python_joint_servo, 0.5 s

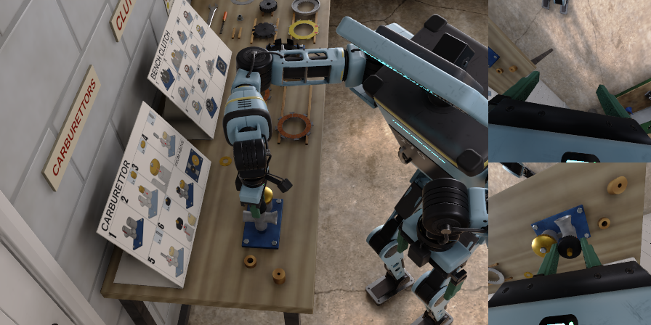R joints 123 35 -91 96 -83 93 -72, 522 -166 127, 0 0 -100, 73 68 0, 41. L joints 1 136 50 103 133 -94 44, 415 271 334, 0 0 -100, 0 100 0, 110. Torso joints 423. Base. Camera 877 548 1286, -27 -57 -77, -83 54 -11
right.servo_j([2.142, 0.612, -1.586, 1.667, -1.452, 1.625, -1.261])
right.gripper.move(0.041)
left.servo_j([0.009, 2.366, 0.880, 1.803, 2.328, -1.643, 0.773])
left.gripper.move(0.110)
torso.move(0.423)
base.move(0.000, 0.000, 0.000)

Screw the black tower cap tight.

right.servo_j([2.169, 0.612, -1.629, 1.671, -1.434, 1.599, -0.149])
right.gripper.move(0.031)
left.servo_j([0.007, 2.365, 0.879, 1.806, 2.327, -1.641, 0.775])
torso.move(0.424)
